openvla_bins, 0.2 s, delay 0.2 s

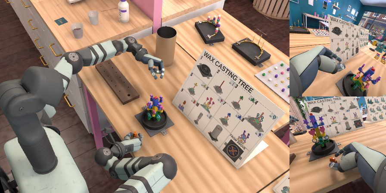R -41 162 1262, 8 -32 94, 100 8 -6, 13, tips 13 22 104, 13 57 105, 5 37 62, -9 34 55. L 60 -88 1307, 19 94 -28, -97 13 -20, 4, tips 13 -27 104, 13 -51 105, 6 -36 62, -9 -34 55. Base. Camera 1093, 1 -65 -76

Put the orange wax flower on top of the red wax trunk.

128 128 128 128 128 128 41 128 128 128 128 127 128 128 128 128 128 128 128 128 128 128 128 128 128 15 128 128 128 128 128 128 128 128 128 128 128 128 128 128 128
